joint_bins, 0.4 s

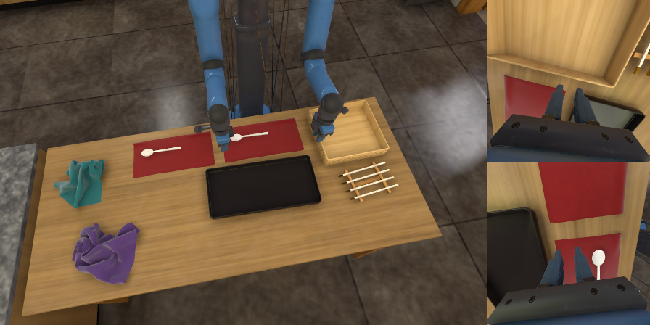R joints 3 -1 111 0 -110 -94, 423 -229 91, 0 0 -100, -100 -3 0, 24. L joints -7 6 105 0 -111 -79, 464 172 99, 0 0 -100, 100 8 0, 24. Torso joints 759. Base. Camera 1020 -233 1121, -44 6 -90, 18 98 -2

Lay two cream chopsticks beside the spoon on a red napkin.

125 129 127 127 128 131 65 131 128 126 129 129 126 64 128 128 127 128
